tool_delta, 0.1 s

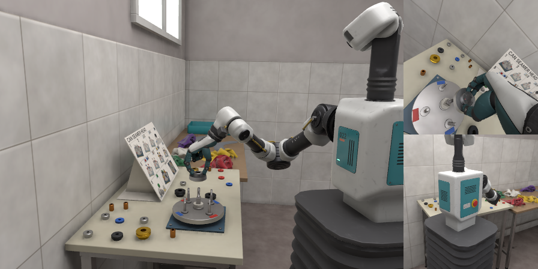R -6 355 1072, 0 100 1, -99 0 11, 28, tips 15 25 124, 24 68 125, 6 68 125, -10 42 56, -22 42 51. Base. Camera 1379, 0 20 98, 100 -2 0

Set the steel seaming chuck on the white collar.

R519493501500501489485t502521494i498489497m500491497r500500500l501499500 B500500500
